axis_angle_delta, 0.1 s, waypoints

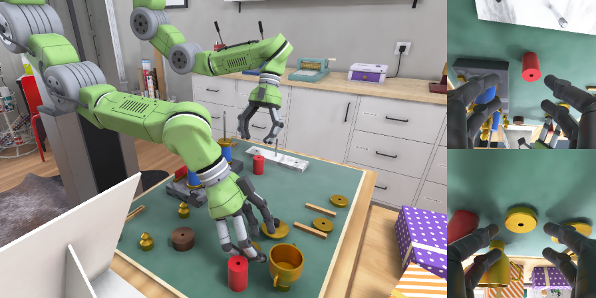R 663 -148 41, 52 11 -85, -21 98 0, 54, tips 19 -35 147, 18 35 146, -18 36 146, -18 -35 147. L 504 149 113, 3 -43 -90, 100 7 0, 54, tips 18 35 147, 18 -35 147, -18 -35 147, -18 35 146. Base. Camera 820 -488 424, -51 74 -45, 83 56 -1

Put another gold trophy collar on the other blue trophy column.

right position: 0.0 -0.1 -0.8; rotation: -0.04 -0.27 0.96 0.6; gripper: 5.4; thumb: 0.0 -0.1 0.0; index: 0.0 -0.1 0.0; middle: 0.0 0.0 0.1; ring: 0.0 0.1 0.0
left position: -0.1 0.0 0.1; rotation: -0.81 0.58 0.02 0.4; gripper: 5.5; thumb: 0.0 0.1 0.0; index: 0.0 -0.1 0.0; middle: 0.0 0.0 0.0; ring: 0.0 -0.1 0.0
base: 0.0 0.0 0.0
